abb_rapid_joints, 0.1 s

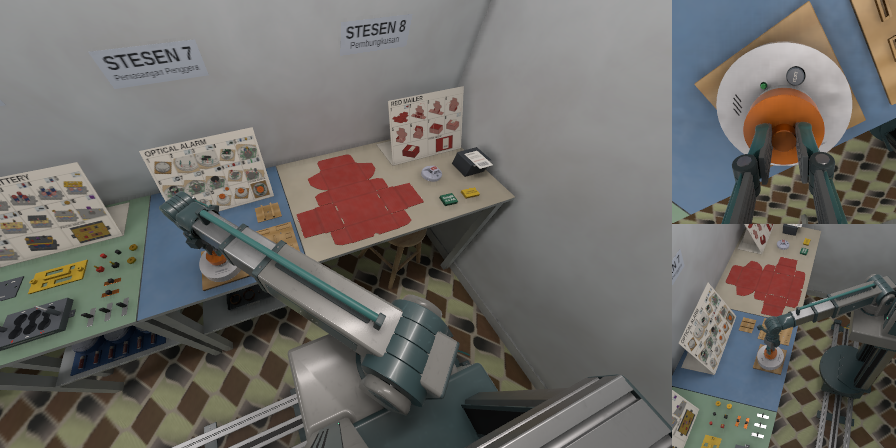R joints -37 89 91 90 0 -89 68, 559 391 103, 0 0 -100, -50 -86 0, 20. Torso joints 630. Base. Camera 24 144 830, 55 -21 -81, -35 -94 0
MoveAbsJ [-37.5,89.2,91.1,90.4,0.0,-89.1,67.8], vmax, fine, tool0;
g_MoveTo 20.3;
Set_torso [629.6];
Set_base [0.0,0.0,0.0];

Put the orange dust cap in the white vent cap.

MoveAbsJ [-37.3,89.0,91.6,91.0,0.4,-89.2,67.6], vmax, fine, tool0;
g_MoveTo 9.3;
Set_base [0.0,-0.1,0.0];
